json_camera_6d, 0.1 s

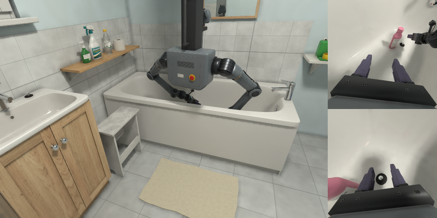R 745 139 1791, 79 36 49, 30 46 -83, 45. L 354 -59 1884, 84 38 38, 17 49 -86, 59. Base. Camera 1309, -5 -86 -50
{"right": {"position": [0.745, 0.139, 1.791], "rotation": [0.528, -0.808, -0.261, 0.299, 0.464, -0.834], "gripper": 0.045}, "left": {"position": [0.354, -0.059, 1.884], "rotation": [0.515, -0.786, -0.344, 0.169, 0.486, -0.858], "gripper": 0.059}, "base": [0.000, 0.000, 0.000]}

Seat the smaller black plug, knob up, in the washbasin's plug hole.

{"right": {"position": [0.746, 0.139, 1.791], "rotation": [0.528, -0.809, -0.260, 0.299, 0.464, -0.834], "gripper": 0.045}, "left": {"position": [0.354, -0.059, 1.884], "rotation": [0.515, -0.785, -0.344, 0.168, 0.486, -0.857], "gripper": 0.054}, "base": [0.000, 0.000, 0.000]}
